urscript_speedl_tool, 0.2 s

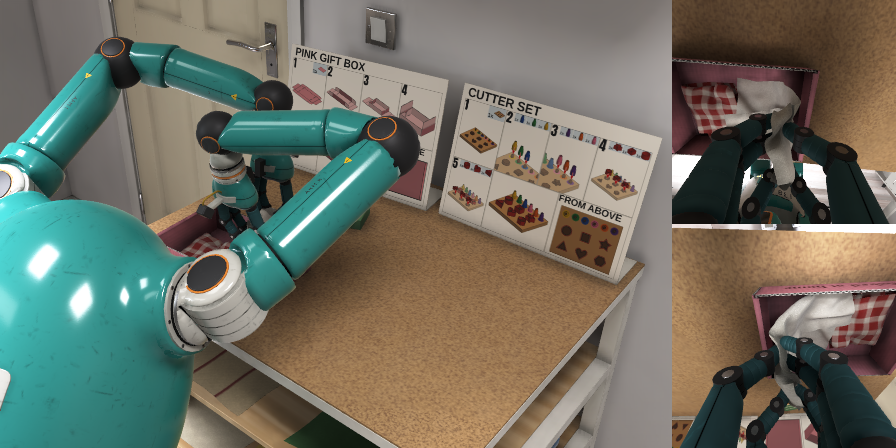R -161 763 1182, 13 98 17, -81 0 59, 0, tips 0 -8 146, 12 4 147, -12 3 148. L -120 760 1246, -4 100 -5, 81 0 -59, 0, tips 0 6 144, 12 -8 146, -12 -8 146. Base. Camera 897, 0 53 85, 100 0 0

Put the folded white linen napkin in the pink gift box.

speedl(in_tool([0.005, -0.019, 0.023, 0.00, 0.00, 0.00]), a=5) # right
rq_move(255) # right
set_thumb([0.000, 0.000, 0.000]) # right
set_index([0.000, 0.000, 0.000]) # right
set_middle([0.000, 0.000, 0.000]) # right
speedl(in_tool([-0.001, 0.020, 0.023, 0.00, 0.00, 0.00]), a=5) # left
rq_move(255) # left
set_thumb([0.000, 0.000, 0.000]) # left
set_index([0.000, 0.000, 0.000]) # left
set_middle([0.000, 0.000, 0.000]) # left
set_base([0.000, 0.000, 0.00])
